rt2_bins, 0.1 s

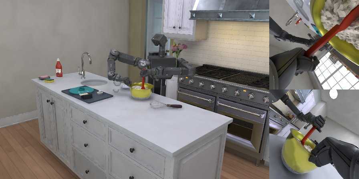R 373 -387 110, 30 53 -79, 38 69 61, 0, tips 14 30 104, 19 40 104, 6 43 104, -8 37 47, -18 35 42. L 419 -299 217, 70 -72 -2, 72 69 6, 0, tips 29 -55 86, 17 -34 54, 4 -33 54, -9 -31 49, -19 -31 46. Base. Camera 2445 -728 711, -94 17 -29, 18 98 2

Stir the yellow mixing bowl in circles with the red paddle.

0 128 128 128 128 128 128 255 128 128 128 128 128 128 128 128 128 128 128 128 128 128 128 139 119 127 128 128 128 255 128 128 128 128 128 128 129 128 128 128 128 128 128 128 128 128 128 128
